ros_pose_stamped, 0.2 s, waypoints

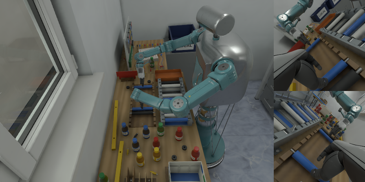R 522 -135 58, 0 0 -100, 0 100 0, 16, tips 15 25 124, 15 69 125, 6 43 74. L 524 117 59, 1 0 -100, 1 100 0, 16, tips 15 -25 124, 15 -69 125, 6 -43 74. Base. Camera 439 1053 1013, 9 -75 -65, -99 -4 -9
right_pose: {position: {x: 0.5221, y: -0.1348, z: 0.0585}, orientation: {x: -0.001, y: 1.000, z: 0.001, w: 0.000}}
right_gripper: {position: 0.0162}
right_thumb: {thumb_x: 0.0146, thumb_y: 0.0250, thumb_z: 0.1244}
right_index: {index_x: 0.0149, index_y: 0.0693, index_z: 0.1255}
right_middle: {middle_x: 0.0062, middle_y: 0.0430, middle_z: 0.0738}
left_pose: {position: {x: 0.5235, y: 0.1165, z: 0.0589}, orientation: {x: 0.004, y: 1.000, z: 0.001, w: 0.003}}
left_gripper: {position: 0.0164}
left_thumb: {thumb_x: 0.0152, thumb_y: -0.0246, thumb_z: 0.1244}
left_index: {index_x: 0.0153, index_y: -0.0686, index_z: 0.1253}
left_middle: {middle_x: 0.0062, middle_y: -0.0433, middle_z: 0.0738}
base: {forward: 0.0000, left: 0.0000, turn_left: 0.000}

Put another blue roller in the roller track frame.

right_pose: {position: {x: 0.5235, y: -0.1356, z: 0.0276}, orientation: {x: 0.004, y: 1.000, z: 0.001, w: 0.000}}
right_gripper: {position: 0.0150}
right_thumb: {thumb_x: 0.0149, thumb_y: 0.0257, thumb_z: 0.1247}
right_index: {index_x: 0.0148, index_y: 0.0681, index_z: 0.1253}
right_middle: {middle_x: 0.0061, middle_y: 0.0432, middle_z: 0.0741}
left_pose: {position: {x: 0.5235, y: 0.1180, z: 0.0275}, orientation: {x: 0.011, y: 1.000, z: 0.001, w: -0.001}}
left_gripper: {position: 0.0170}
left_thumb: {thumb_x: 0.0154, thumb_y: -0.0249, thumb_z: 0.1244}
left_index: {index_x: 0.0152, index_y: -0.0675, index_z: 0.1252}
left_middle: {middle_x: 0.0061, middle_y: -0.0434, middle_z: 0.0741}
base: {forward: 0.0001, left: -0.0001, turn_left: 0.000}
